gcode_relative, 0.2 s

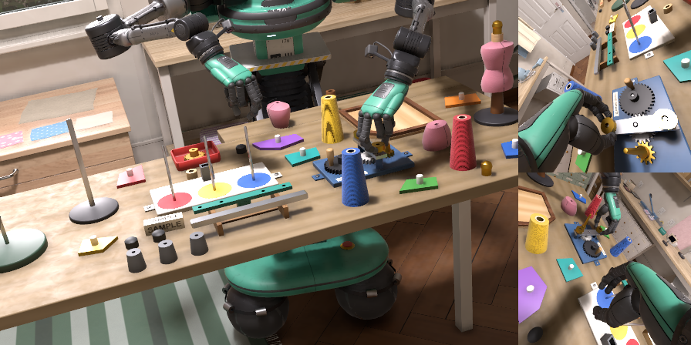R 517 -135 140, 0 0 -100, 71 71 0, 30, tips 15 24 125, 24 69 125, 6 69 126, -10 40 66, -22 39 60. L 666 130 68, 0 -1 -100, -53 85 0, 25, tips 17 -26 125, 25 -66 125, 7 -66 125, -10 -43 56, -22 -42 51. Camera 2001 -186 671, -91 4 -42, 11 98 -14

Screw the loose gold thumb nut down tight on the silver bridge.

T1 G91 G1 X-0.1 Y0.2 Z0.0 A0.0 B0.0 C0.0 S30.1
T2 G91 G1 X-0.7 Y-0.2 Z-0.8 A-0.4 B0.3 C17.0 S29.9
T2 M100 (thumb) 0.9 4.3 -0.7
T2 M100 (index) -0.7 -3.0 0.4
T2 M100 (middle) 0.0 -2.7 0.0
